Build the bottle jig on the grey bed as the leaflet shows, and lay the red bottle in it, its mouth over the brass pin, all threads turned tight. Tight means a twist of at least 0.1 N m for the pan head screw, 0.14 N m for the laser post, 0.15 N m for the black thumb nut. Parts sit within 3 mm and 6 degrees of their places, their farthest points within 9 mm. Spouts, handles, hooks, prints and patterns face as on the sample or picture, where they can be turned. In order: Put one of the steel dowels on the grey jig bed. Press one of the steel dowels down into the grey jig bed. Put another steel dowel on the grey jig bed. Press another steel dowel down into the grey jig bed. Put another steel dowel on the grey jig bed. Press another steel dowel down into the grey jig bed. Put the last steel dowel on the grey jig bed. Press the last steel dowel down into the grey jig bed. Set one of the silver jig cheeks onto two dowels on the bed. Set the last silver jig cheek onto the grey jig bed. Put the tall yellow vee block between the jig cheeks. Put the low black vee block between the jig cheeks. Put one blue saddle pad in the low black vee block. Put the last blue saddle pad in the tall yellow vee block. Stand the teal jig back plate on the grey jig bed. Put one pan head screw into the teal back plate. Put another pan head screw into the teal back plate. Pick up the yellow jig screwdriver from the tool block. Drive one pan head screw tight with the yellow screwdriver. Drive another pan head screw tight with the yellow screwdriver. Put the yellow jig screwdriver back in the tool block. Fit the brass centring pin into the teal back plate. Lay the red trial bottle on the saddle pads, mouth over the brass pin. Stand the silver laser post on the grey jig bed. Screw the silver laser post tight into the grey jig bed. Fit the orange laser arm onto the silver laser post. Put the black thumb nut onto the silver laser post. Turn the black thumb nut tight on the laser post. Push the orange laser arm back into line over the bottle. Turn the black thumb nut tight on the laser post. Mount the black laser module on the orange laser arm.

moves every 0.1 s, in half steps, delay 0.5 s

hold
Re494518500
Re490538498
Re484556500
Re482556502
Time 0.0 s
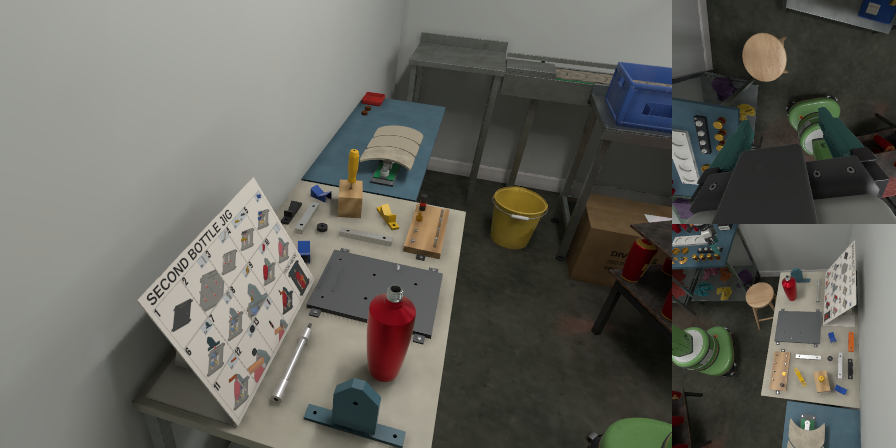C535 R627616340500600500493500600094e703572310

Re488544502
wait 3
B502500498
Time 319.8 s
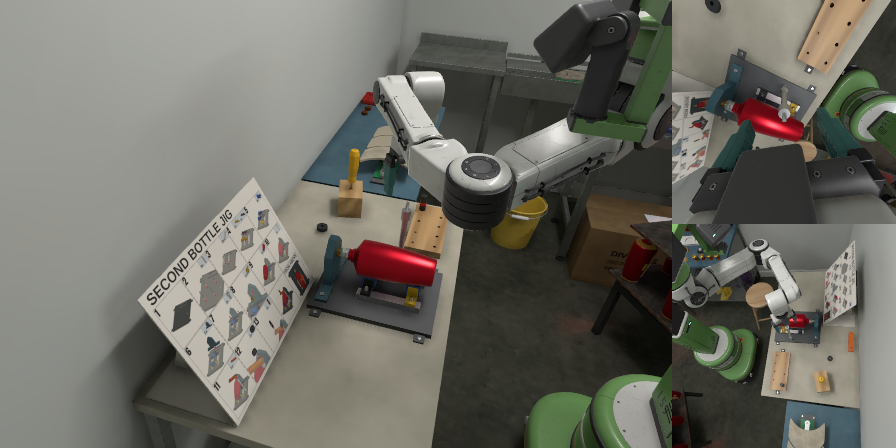C535 R549640488500600500595500532090e559591406

B526443499
B525446500
B523452500
B519460500
B515469500
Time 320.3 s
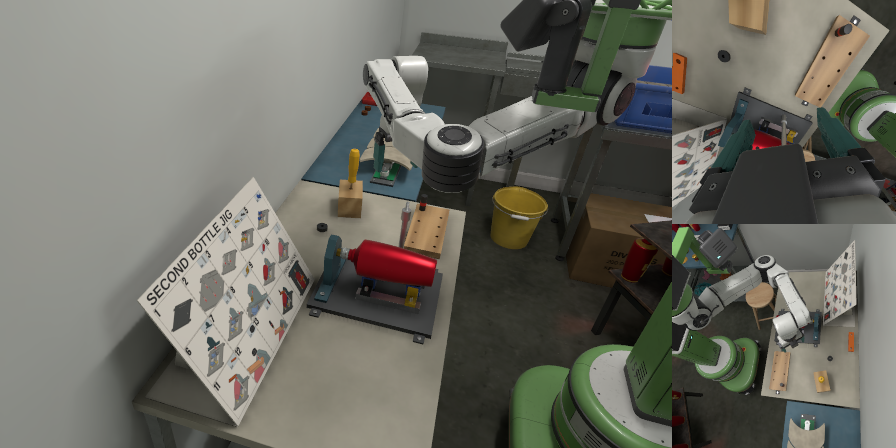C535 R545640517500600500595500531090e555591436

B510478500
B505489499
hold
hold
hold
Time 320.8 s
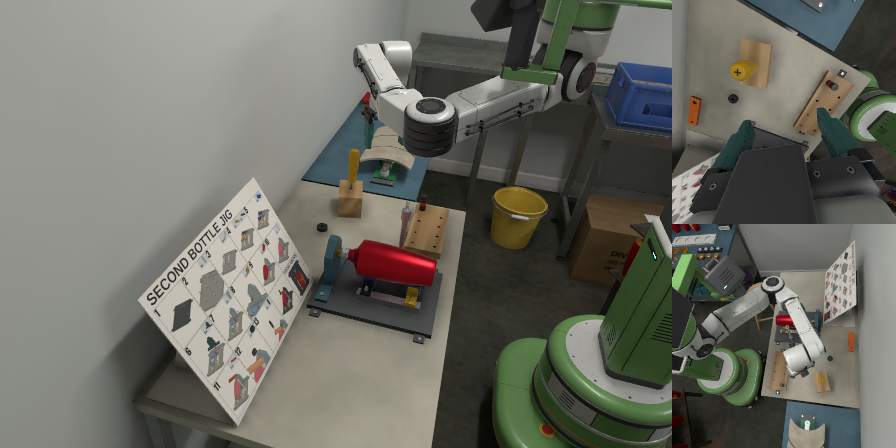C535 R542640548500600500595500531090e551591466

hold
hold
R486500490500488502500
R470500481500476504500
R457498473500468504500
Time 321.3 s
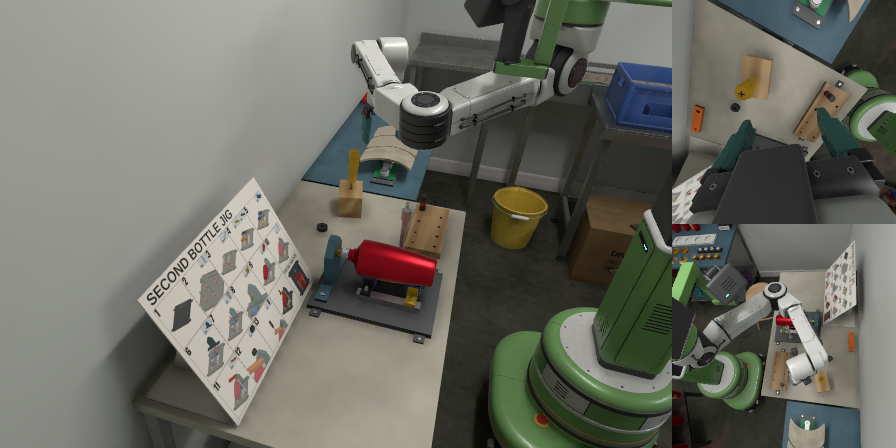C535 R541640554500600500595500531090e550591473

R451498471500464504500
R449500467500460504500
R449500467500460506500
R449500467500460506500
R449498467500460506500e508492484
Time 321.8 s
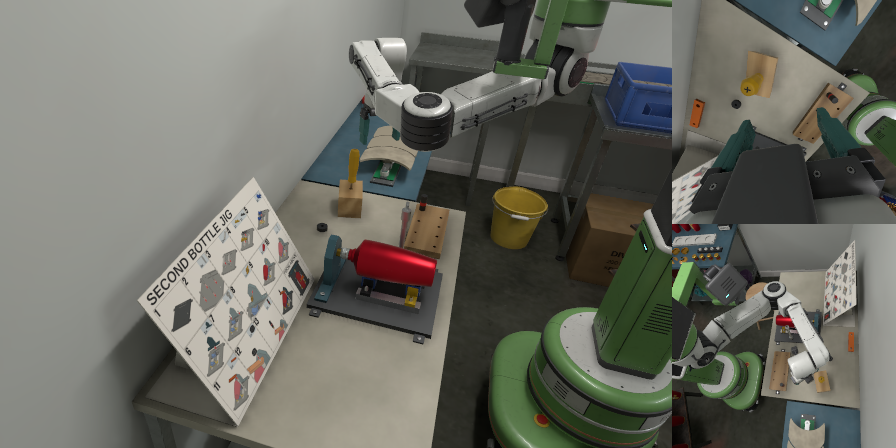C535 R538640552498600500592502539090e551591471

R449498467500460506500
R449498467500460506500
R451500469500462506500
R451500469500462506500
R449500467500460506500
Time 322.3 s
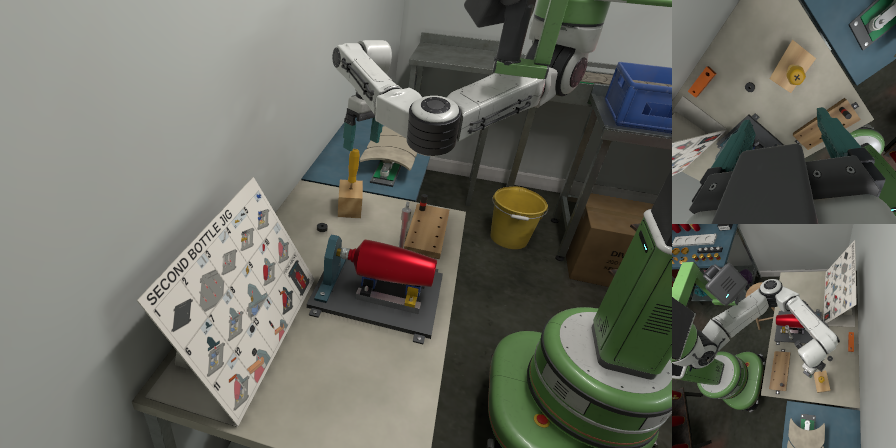C535 R525640544494600498573505568090e554592467

R449500467500460506500
R451502467500462506500e500494498
R455506469500462506500
R457514471500460506500
R461524475500460506500
